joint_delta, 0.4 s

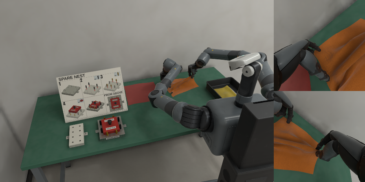R joints 102 40 -102 61 -88 48 -138, 721 -41 887, 1 0 -100, 100 8 1, 0, tips 16 37 122, 24 50 123, 6 45 64, -14 43 56. L joints 66 37 -53 71 52 -78 48, 732 152 844, -17 -2 -99, -98 -10 17, 65, tips 17 13 122, 28 -93 126, 6 -44 75, -13 -40 66. Torso joints 520. Base. Camera -635 560 1778, 81 -10 -58, -16 -99 -6

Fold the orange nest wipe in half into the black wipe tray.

R498498501495502500497500t502509497i499492496m500500500r500500500 L516479494452505511482503t500500500i501495500m500500500r500500500 B500500500
